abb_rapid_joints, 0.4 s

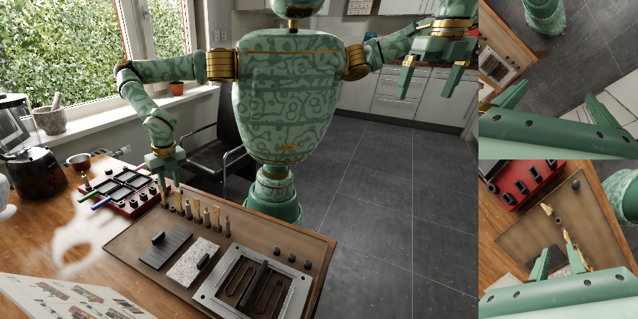R joints 109 98 -128 129 97 -86 28, 282 -426 148, -1 -2 -100, -53 85 -1, 32. L joints 141 49 -111 110 159 -114 95, 404 232 453, 0 0 -100, 0 100 0, 110. Torso joints 356. Base. Camera 925 -271 595, -87 9 -49, 11 99 0
T_ROB_R: MoveAbsJ [109.4,97.6,-128.2,128.8,97.0,-86.4,27.9], vmax, fine, tool0;
T_ROB_R: g_MoveTo 32.1;
T_ROB_L: MoveAbsJ [141.2,48.8,-111.4,110.0,159.2,-114.5,94.5], vmax, fine, tool0;
T_ROB_L: g_MoveTo 110.0;
Set_torso [355.8];
Set_base [0.0,0.0,0.0];

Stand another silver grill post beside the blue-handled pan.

T_ROB_R: MoveAbsJ [99.6,76.0,-122.4,129.2,94.0,-79.8,41.6], vmax, fine, tool0;
T_ROB_L: MoveAbsJ [141.3,48.8,-111.4,110.0,159.4,-114.5,94.6], vmax, fine, tool0;
